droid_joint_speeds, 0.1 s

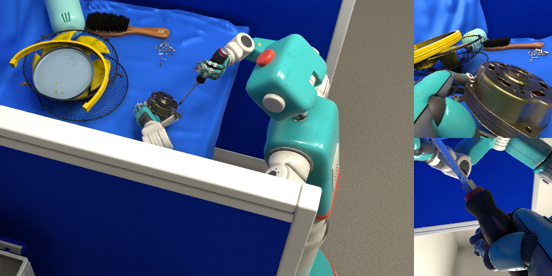R joints 19 59 3 131 -33 33 4, 342 -109 191, 75 47 45, -46 87 -14, 0, tips 9 33 77, 14 31 80, 3 25 76, -8 31 78, -19 31 71. L joints 57 16 -37 93 61 -55 30, 437 -53 41, -9 -71 -69, -90 36 -25, 63, tips 9 12 78, 13 -68 83, 2 -66 83, -8 -68 81, -19 -64 70. Torso joints 164. Camera 67 981 1457, 12 -57 -81, -96 -27 4

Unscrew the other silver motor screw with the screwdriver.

[0.00, 0.00, 0.00, 0.00, 0.00, 0.00, 0.00, 0.99, 0.000, 0.000, 0.000, 0.000, 0.000, 0.000, 0.000, 0.000, 0.000, 0.000, 0.000, 0.000, 0.000, 0.000, 0.000, 0.00, 0.00, 0.00, 0.00, 0.00, 0.00, 0.00, 0.20, -0.006, -0.061, 0.015, 0.002, 0.015, 0.002, 0.000, 0.020, 0.002, 0.000, 0.000, 0.000, -0.001, 0.017, 0.011, 0.000]
